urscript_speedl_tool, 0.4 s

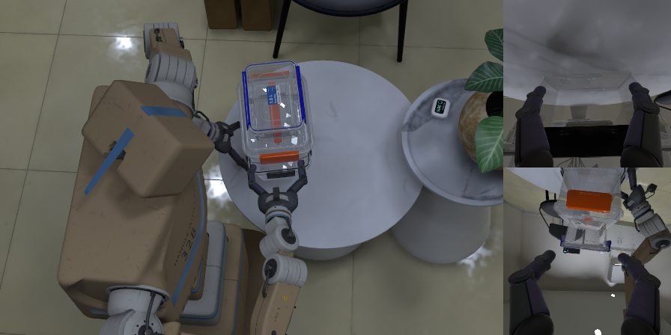R -39 1611 739, -2 34 94, -100 7 -4, 99, tips 0 -58 146, 0 57 147. L -121 1897 935, 66 74 6, -9 0 100, 126, tips 0 75 146, 0 -74 146. Camera 1945, -6 91 42, 100 6 0

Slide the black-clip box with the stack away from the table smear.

speedl(in_tool([0.000, 0.000, 0.000, 0.00, 0.00, 0.00]), a=5) # right
rq_move(53) # right
set_thumb([0.000, 0.000, 0.000]) # right
set_index([0.000, 0.000, 0.000]) # right
speedl(in_tool([-0.036, -0.016, 0.030, -0.15, 0.00, -0.17]), a=5) # left
rq_move(0) # left
set_thumb([0.000, 0.000, 0.000]) # left
set_index([0.000, 0.000, 0.000]) # left
